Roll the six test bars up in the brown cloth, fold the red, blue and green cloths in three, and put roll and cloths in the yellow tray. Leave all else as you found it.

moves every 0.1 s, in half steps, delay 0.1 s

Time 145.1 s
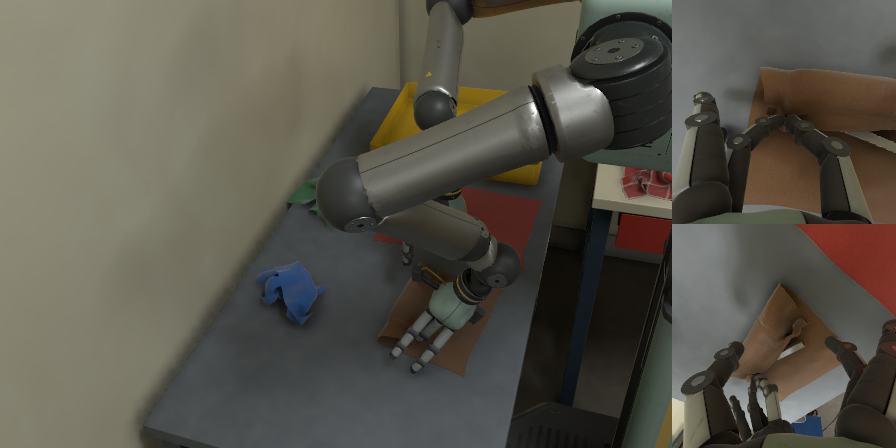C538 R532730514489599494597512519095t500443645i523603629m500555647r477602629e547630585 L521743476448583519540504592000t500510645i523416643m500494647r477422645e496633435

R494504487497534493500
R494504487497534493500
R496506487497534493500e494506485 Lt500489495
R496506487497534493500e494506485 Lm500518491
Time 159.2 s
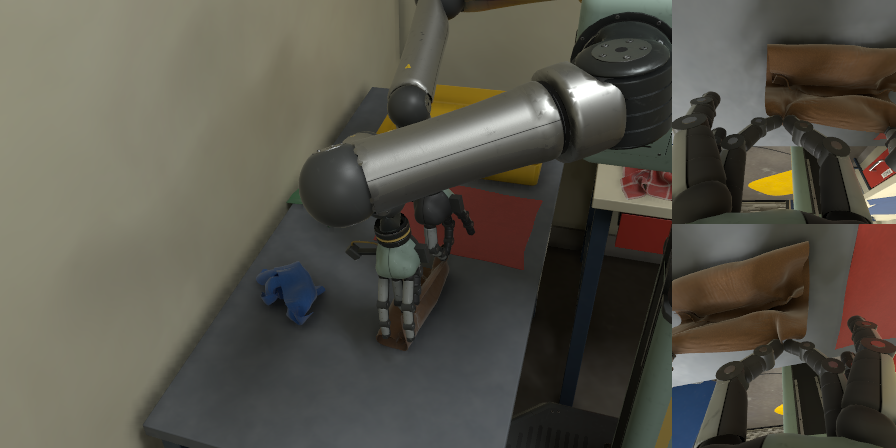C538 R532723511522597492550496587000t500491643i523577645m500507645r477578645e541621579 L514723477522597493541498591000t500508644i523422645m500491646r477422645e492616419

R455508527495500491500 L455506525495500491500
R457512525495500491500 L458512523497500491500
R462520522497500491500 L462520522497500491500
R464528520497498493500 L464528518497500491500
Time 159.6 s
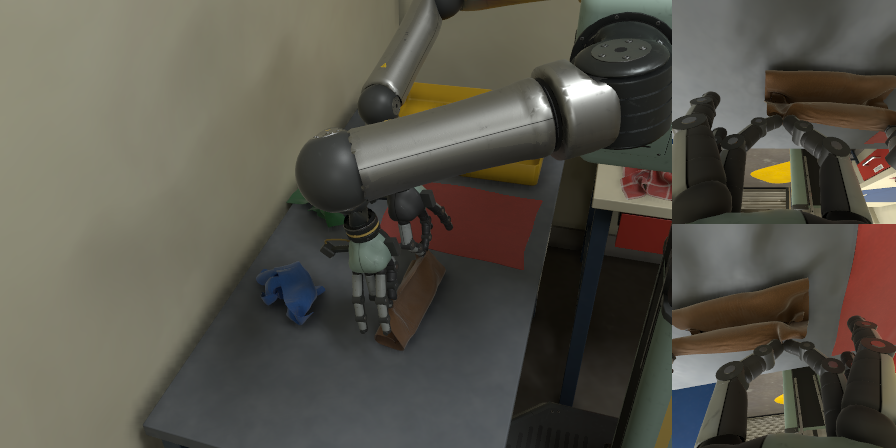C538 R523726516529595489550495587000t500491643i523577645m500506645r477578645e540621576 L504726482529595490540497591000t500508644i523422645m500491646r477422645e492618428

R464532520497498493500 L464530518497500493500
R466534519499500494500 L467534517497500493500
R473538516499500496500 L473538516497500495500
R480536513498500498500 L480536511498500498500
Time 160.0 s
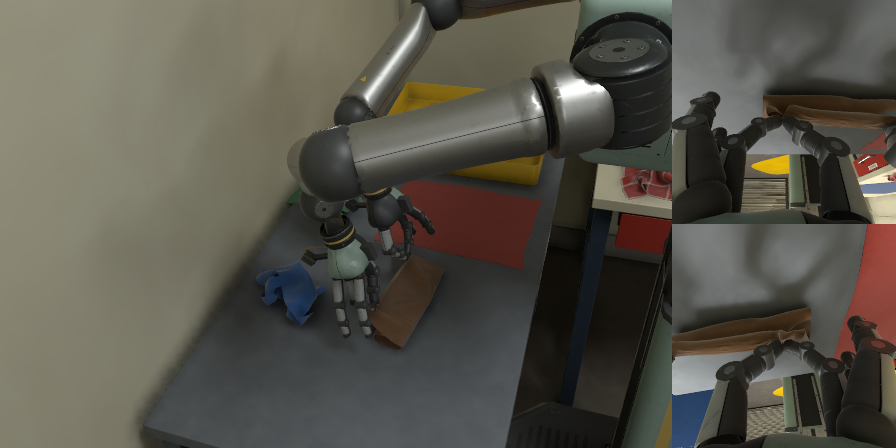C538 R516734520534593487549494587000t500491643i523577645m500506645r477578645e538625569 L497734485535593488540497591000t500508644i523422645m500491646r477422645e492623438

R486526510498500498500 L486528508
R493516505 L493516503500500500500
L498504502
hold
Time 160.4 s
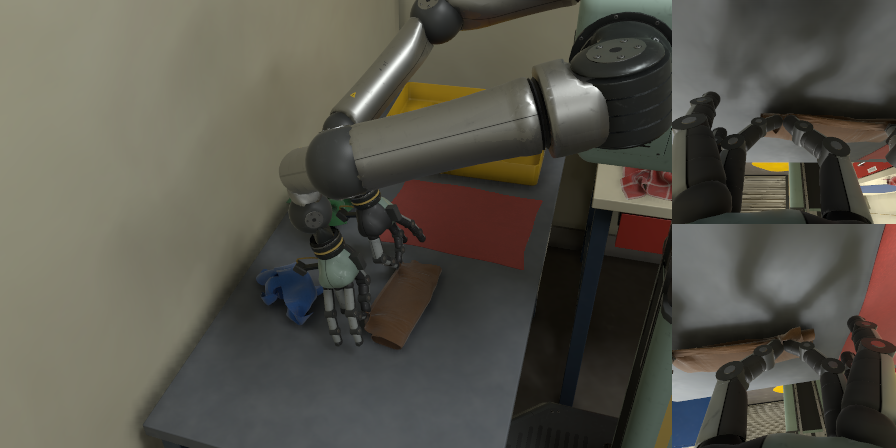C538 R513738521536592486549494587000t500491643i523577645m500507645r477578645e538628565 L495738487535593488540497591000t500508644i523422645m500491646r477422645e493625442

R504498503
hold
hold
hold
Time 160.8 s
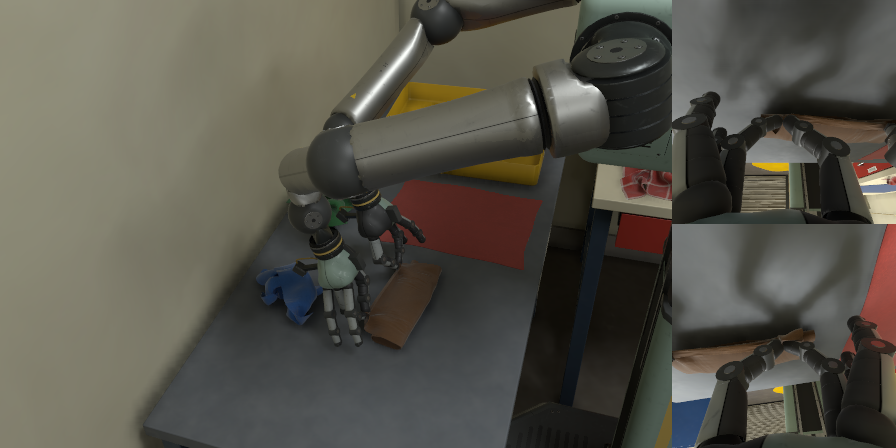C538 R513738521535593486549494587000t500491643i523577645m500507645r477578645e538628566 L495738487535593488540497591000t500508644i523422645m500491646r477422645e493625442

R504500503
hold
hold
hold
hold
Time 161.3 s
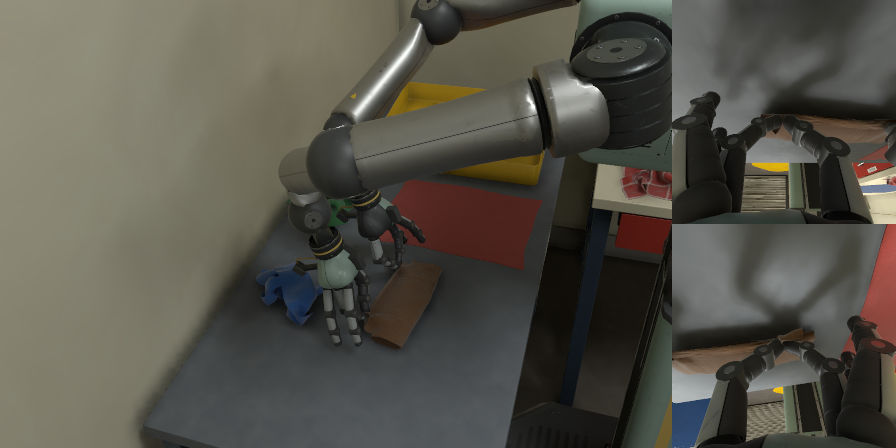C538 R513738521535593486549494587000t500491643i523577645m500507645r477578645e538628566 L495738487535593488540497591000t500508644i523422645m500491646r477422645e493625442

hold
hold
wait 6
R499502504 L502504500500500502500
R495508505502500502500 L502508500499500504500
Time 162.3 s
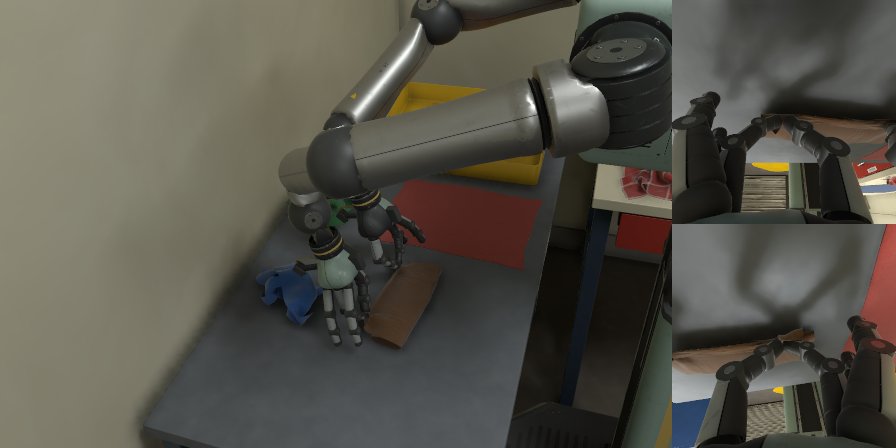C538 R513738521535593486549494587000t500491643i523577645m500507645r477578645e538628566 L495739487535593488540497591000t500508644i523422645m500491646r477422645e493625442

R493512505 L502512500501500504500
R493510505 L500512502501500504500
R493510507500500502500 L500510502501500504500
R495510505 L500508502501500504500
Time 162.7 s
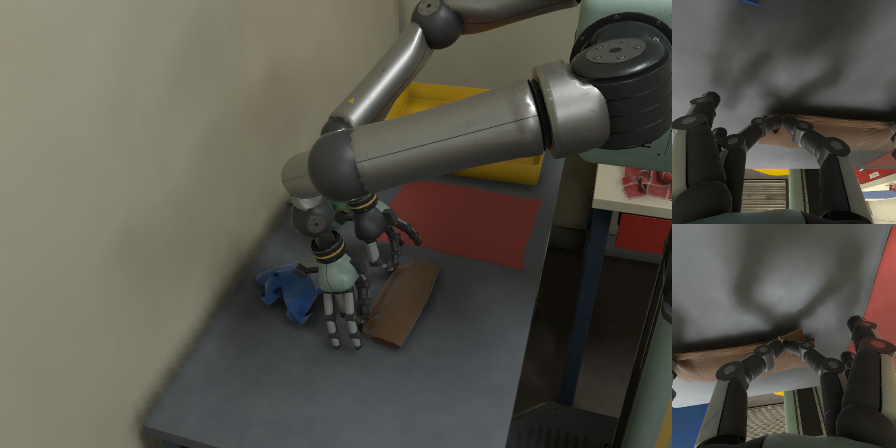C538 R511741522534593487549494587000t500491643i523577645m500507645r477578645e538629563 L494742487532594489540497591000t500508644i523422645m500491646r477422645e494627442

R497506504 L500504500501500504500
hold
L502498500
hold
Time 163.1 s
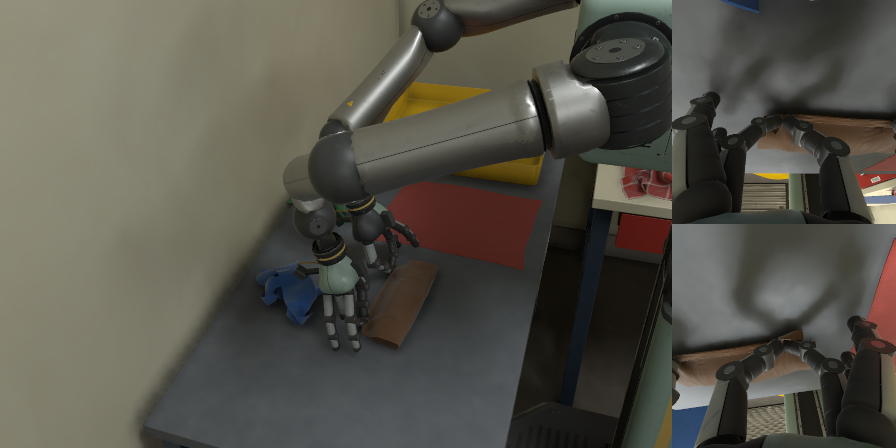C538 R510742523534593487549494587000t500491644i523577645m500507645r477578645e538630562 L494742487531595489540497591000t500508644i523422645m500491646r477422645e494627441

hold
R505498507 L499498496
R506498511t500512494i500505498m500480489r500505498 L495498491t500487493i500495498m500521488r500496498
R503494517502500502500t500497499i500514492m500499497r500513493 L491494490500500502500t500503498i500485492m500503496r500486492
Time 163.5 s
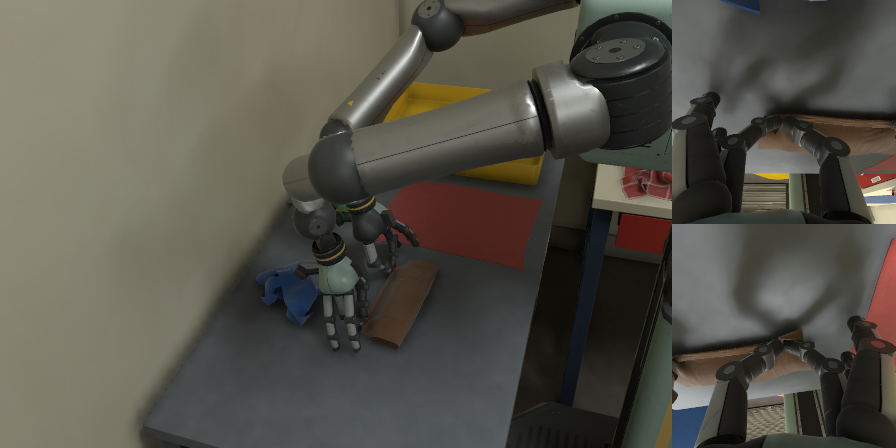C538 R510742524534593487549495587000t500490644i523580644m500507645r477580644e538630563 L493742486531595489541497591000t500509644i523420644m500491645r477420644e494627441

R499488520503500505500t500485501i500519488m500515501r500521487 L488488490501498504500t500516501i500485491m500487501r500480488
R497472520506506511500t500483501i500517489m500520501 L483472491502496511500t500518501i500487491m500482502r500483489
R495456515509512518500t500484502i500512492m500519503r500512491 L485456493503492517500t500517501i500487490m500482503r500488491
R504440511511516520500t500492500i500508494m500510501r500507494 L493440491504486523500t500509500i500489492m500491501r500493494
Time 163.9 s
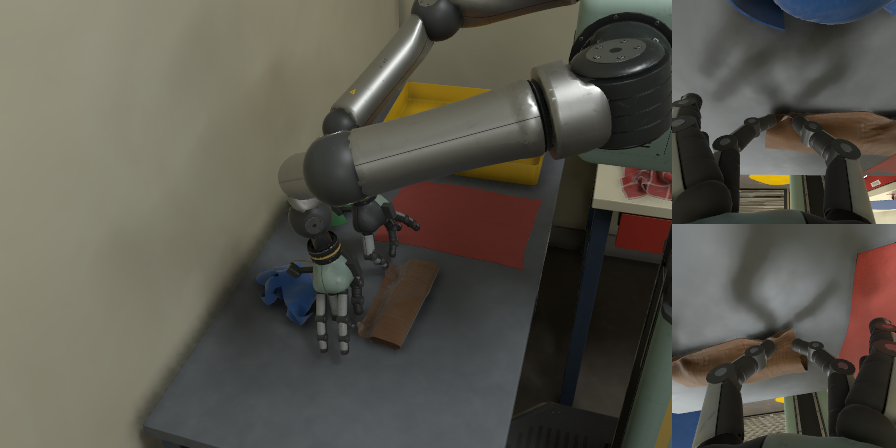C538 R509737527526596490553495584029t500476645i523598633m500523646r477598633e539625572 L489737485524597492538499593028t500524645i523405635m500478646r477402633e492622435

R514432511513522520500t500497500 L505432485506480525500
R525434508511526518500t500499500i500502498 L514432478504478523500t500501500e500460431
R527442507510524514500m500499500 L520442475503478519500e501464445
R519464505505516509500i500502498m500499500 L515466486502486511500
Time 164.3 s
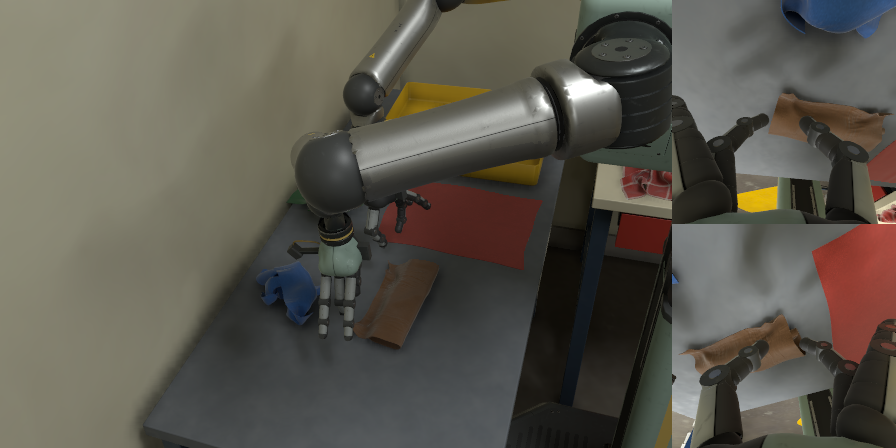C538 R513722530510599496569496573035t500473645i523600631m500526646r477602629e543617585 L492723480507600498521501598035t500527645i523397629m500475646r477398629e492614419

R508488501502506502500i500503497 L507488497
hold
hold
hold
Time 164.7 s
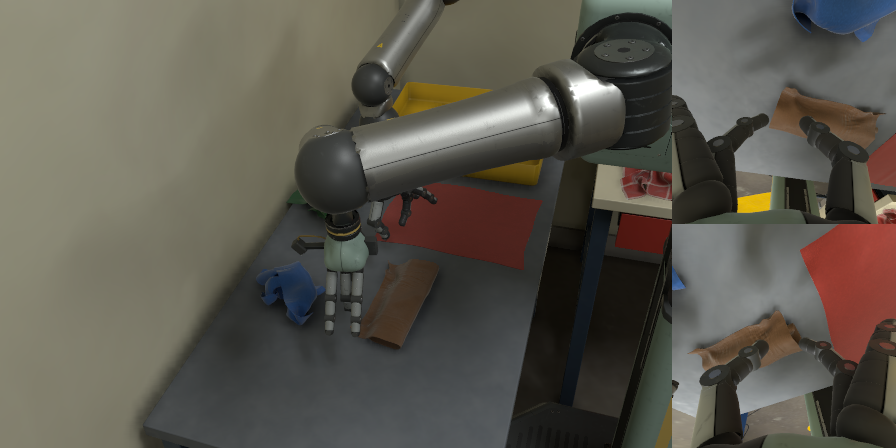C538 R513722530510599496570496572035t500473645i523601631m500525646r477602629e544617586 L491722480507600498521501598035t500527645i523397629m500475646r477398629e492613418

L504498499
hold
R506498501 L504498499
R504498501
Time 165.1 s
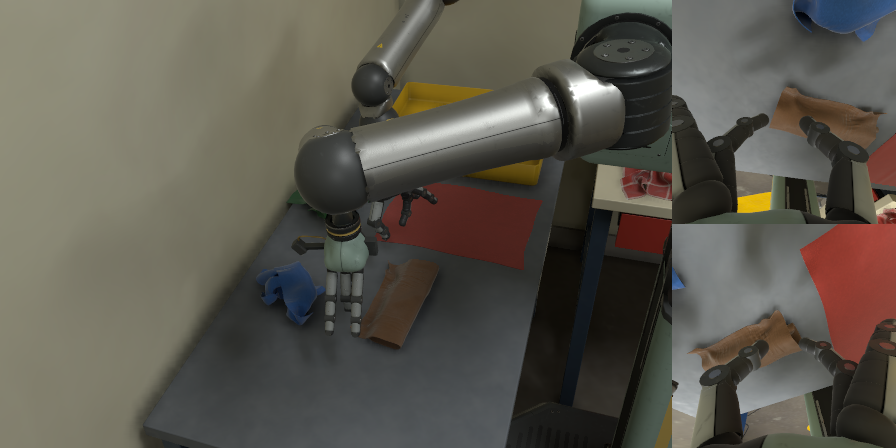C538 R513722530510599496569496572035t500473645i523601631m500525646r477602629e544617586 L492722480507600498521501598035t500527645i523397629m500475646r477398629e492613418

hold
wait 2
Lt500502501i500502501m500497501r500501501
Lt500514504i500508506m500486503r500507506
Lt500527505i500517512m500469504r500517513
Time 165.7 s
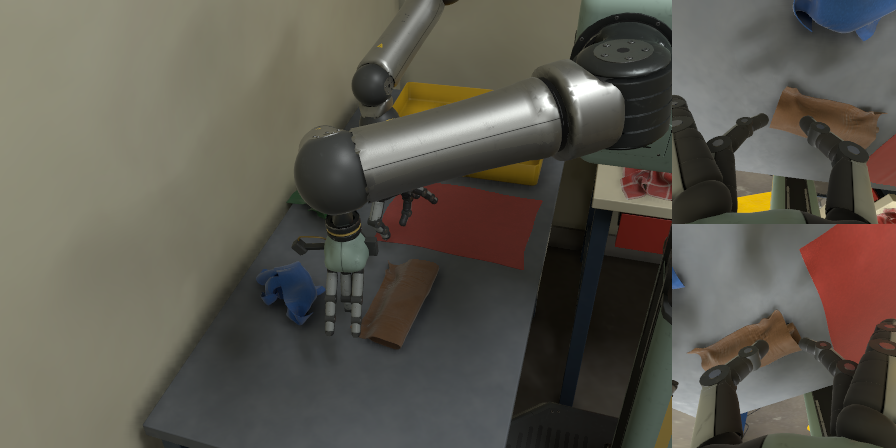C538 R513722530510599496569496572035t500473645i523601631m500525646r477602629e544617586 L492722480507600498521501598042t500530646i523400631m500471648r477399631e492613418

Lt500539501i500523514m500463501r500524515
Lt500536497i500521512m500465497r500522512
Li500514507m500478496
Lt500515496
